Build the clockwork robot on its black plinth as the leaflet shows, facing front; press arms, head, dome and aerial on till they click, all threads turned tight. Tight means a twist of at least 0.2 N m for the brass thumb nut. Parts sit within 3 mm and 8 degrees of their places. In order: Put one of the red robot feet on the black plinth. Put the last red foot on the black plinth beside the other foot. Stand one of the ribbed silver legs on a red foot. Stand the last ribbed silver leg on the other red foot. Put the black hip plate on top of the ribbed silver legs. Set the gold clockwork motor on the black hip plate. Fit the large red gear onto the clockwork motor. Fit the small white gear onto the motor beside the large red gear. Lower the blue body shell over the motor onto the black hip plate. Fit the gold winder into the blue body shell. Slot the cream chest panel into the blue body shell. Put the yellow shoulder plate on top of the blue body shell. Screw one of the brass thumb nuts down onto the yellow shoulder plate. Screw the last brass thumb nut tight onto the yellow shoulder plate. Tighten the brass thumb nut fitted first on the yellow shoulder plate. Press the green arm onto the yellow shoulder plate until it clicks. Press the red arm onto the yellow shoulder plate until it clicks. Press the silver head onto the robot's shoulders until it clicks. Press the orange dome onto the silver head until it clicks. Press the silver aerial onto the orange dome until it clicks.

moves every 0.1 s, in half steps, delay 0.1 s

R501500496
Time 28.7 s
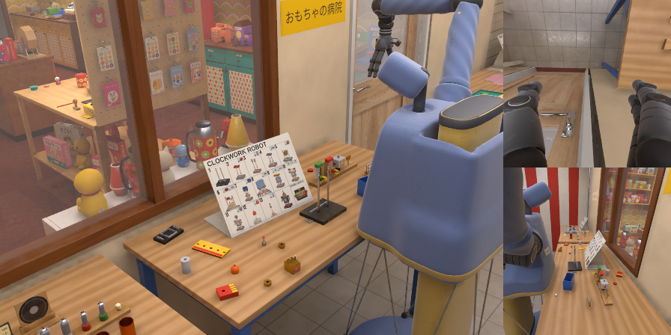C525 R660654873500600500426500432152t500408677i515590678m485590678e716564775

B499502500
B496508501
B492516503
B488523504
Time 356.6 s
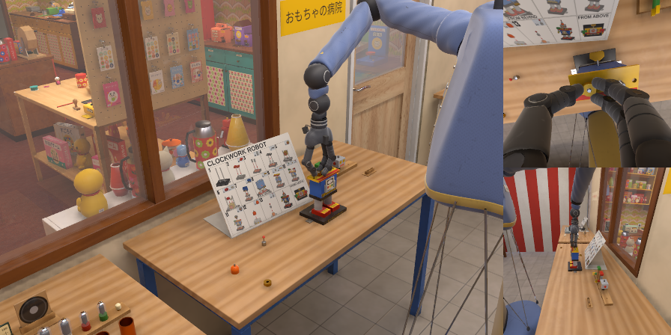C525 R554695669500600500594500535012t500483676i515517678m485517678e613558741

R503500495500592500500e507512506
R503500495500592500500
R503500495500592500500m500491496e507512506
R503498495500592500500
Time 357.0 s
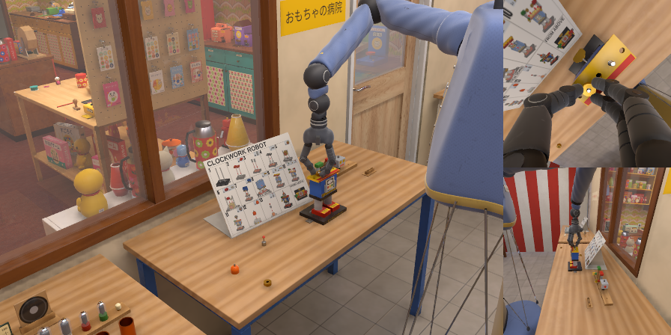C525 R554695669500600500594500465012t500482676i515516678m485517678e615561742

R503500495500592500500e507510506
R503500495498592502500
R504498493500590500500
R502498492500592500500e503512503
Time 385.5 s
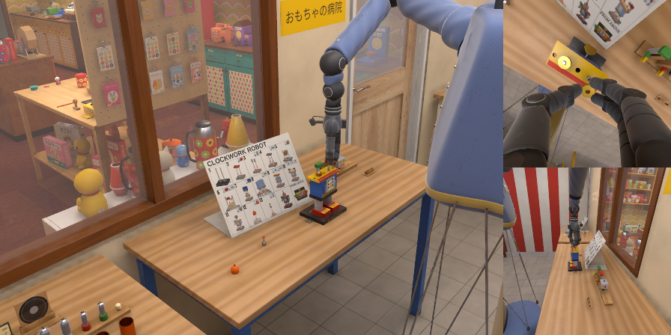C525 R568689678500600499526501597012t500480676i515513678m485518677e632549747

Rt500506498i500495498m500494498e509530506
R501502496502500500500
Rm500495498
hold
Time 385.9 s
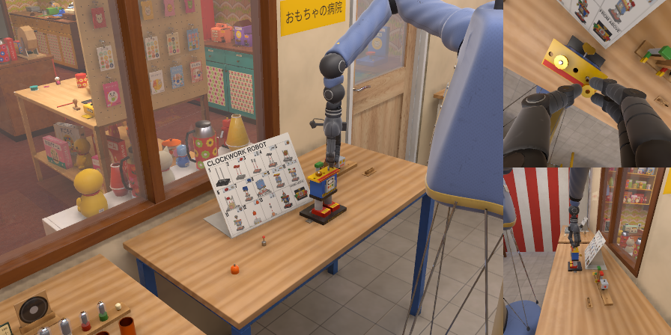C525 R568690679499600499525501597013t500480676i515513678m485518677e633553748

R500500498
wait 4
R501500496
R501500494
hold
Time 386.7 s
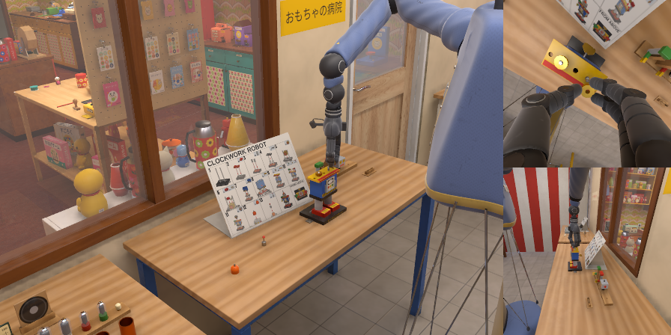C525 R568690679499600500526501597013t500480676i515513678m485518677e633553748

hold
hold
R497500497
R492500498
R490500498
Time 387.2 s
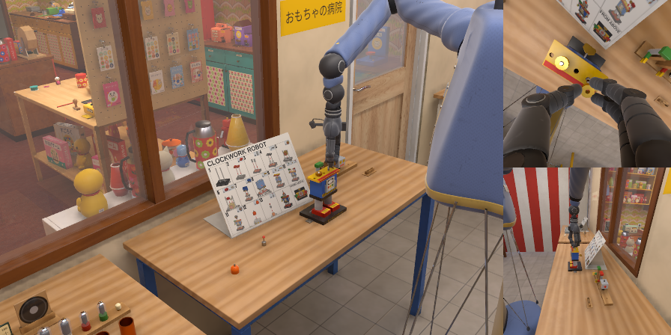C525 R567690678499600500525501597013t500480676i515513678m485518677e632553747

R492500498500502498500
R492502498502502498500
R492504498
R495506497
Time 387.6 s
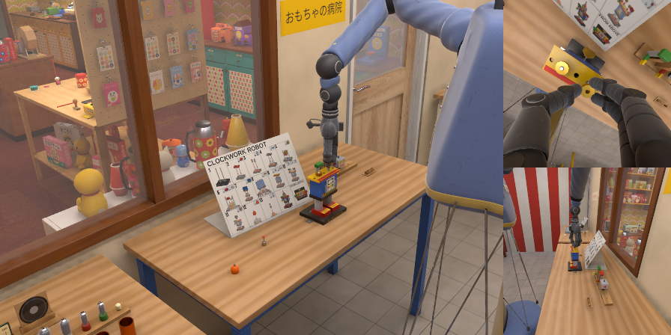C525 R565690679500600500526500596013t500480676i515513678m485518677e630553747

R497508497
R500510498
R503510497
R501510496e500516502
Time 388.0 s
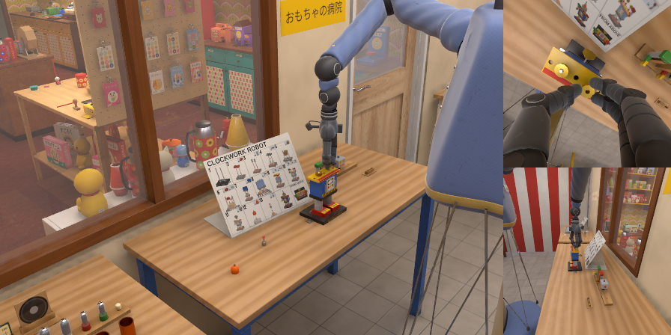C525 R565692679500600500526500596013t500480676i515513677m485517677e628554746

R500500498t500508497i500494498m500494498e502500500
hold
hold
hold
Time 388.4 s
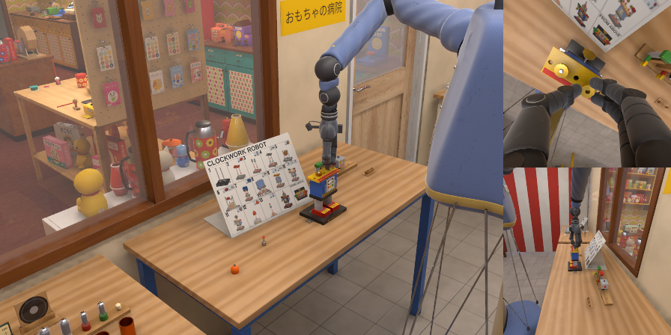C525 R565692679500600501526499596013t500480676i515513677m485517677e628554746

hold
hold
R507492495500502498500t500507498i500495499m500495499
R514486493
R516488491
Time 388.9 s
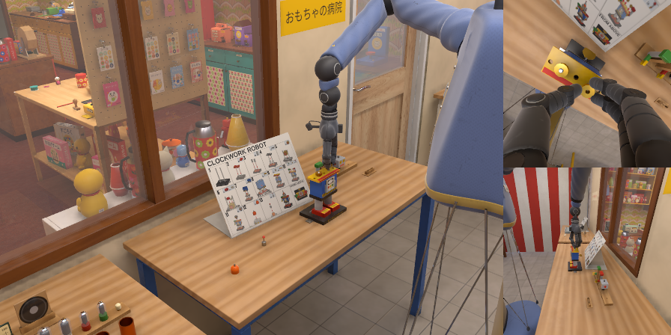C525 R565691679501600501527499596013t500480676i515513678m485518677e629553746

R516496493
R509500496
hold
R501500496
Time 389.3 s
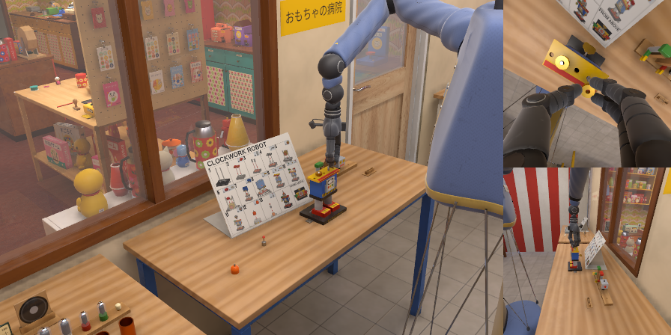C525 R568690678501600501527499596013t500480676i515513678m485518678e630553747

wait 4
R500500498
R496500499502500502500
R492502500
R492502500501500504500
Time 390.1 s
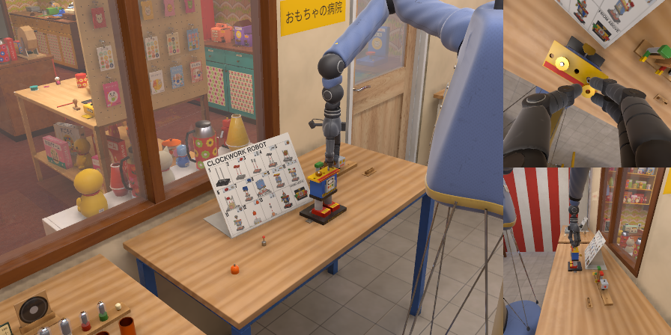C525 R567690678500600501527499596013t500480676i515513678m485518678e630553747

R492502500
R494502501501500504500e507516504
R494504499t500506498i500494497e514526509
R496506499501500504500e513528507
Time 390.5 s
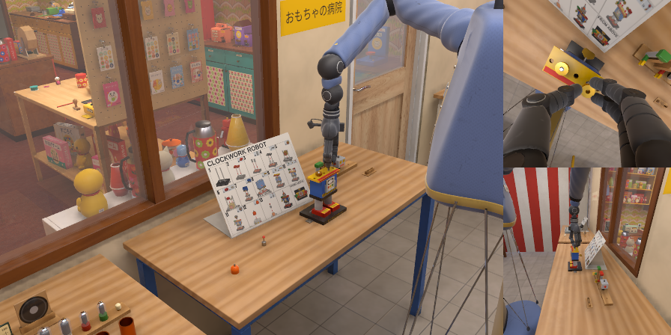C525 R565690679497600502527499596013t500480676i515513678m485518678e632556748

R500510498e509522506
R501510496
R501512496
R502512498
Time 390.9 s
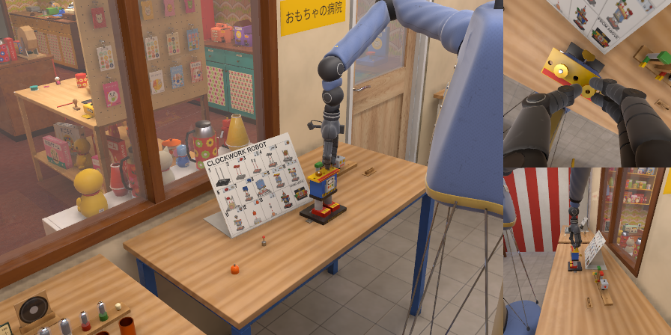C525 R565693679496600502527499596013t500480676i515513678m485518678e632559748

R502510498
R501508496
R501508496
R501508496
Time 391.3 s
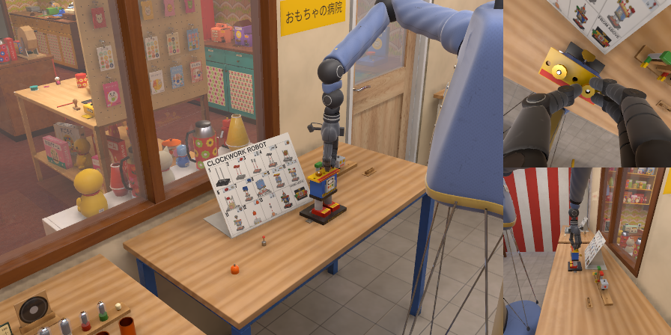C525 R565695679496600502527499596013t500480676i515513678m485518678e632561748

R501506496t500507498m500494498
R501500496t500508497i500493497m500493497
Ri500492497m500492497
hold
R503500497
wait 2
